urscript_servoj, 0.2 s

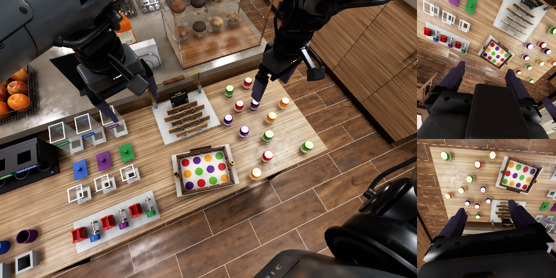R joints -17 124 24 124 -73 29 141, 377 -376 1188, 0 0 -100, 0 100 0, 94. L joints 127 -6 -114 70 -78 44 163, 508 -49 1244, 0 0 -100, 0 -100 0, 94. Torso joints 736. Base. Camera 207 -36 1605, 32 -24 -91, -60 -80 0
servoj([-0.2898, 2.1714, 0.4113, 2.1648, -1.2739, 0.5001, 2.4535]) # right
rq_move(0) # right
servoj([2.2201, -0.1099, -1.9874, 1.2190, -1.3552, 0.7705, 2.8450]) # left
rq_move(0) # left
set_torso([0.736])
set_base([0.000, 0.000, 0.0000])

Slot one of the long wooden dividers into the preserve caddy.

servoj([-0.2892, 2.1703, 0.4119, 2.1656, -1.2730, 0.4996, 2.4546]) # right
servoj([2.2212, -0.1111, -1.9893, 1.2172, -1.3567, 0.7723, 2.8428]) # left
set_base([-0.003, -0.017, 0.1153])
